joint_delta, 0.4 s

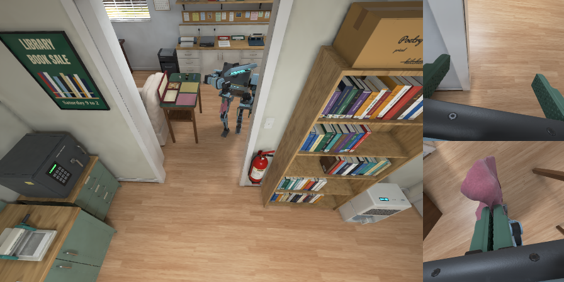R joints 150 4 -89 64 -75 106 -119, 562 -14 231, 7 -11 -99, 0 -99 11, 3. L joints 92 12 -17 106 10 -111 22, 660 234 188, 75 8 -65, 11 -99 -1, 108. Torso joints 281. Base. Camera 2052 427 1430, -60 -24 -77, -34 94 -2

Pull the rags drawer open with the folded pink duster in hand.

R500501500501501500502497 L500500500501500499500500 B614516440
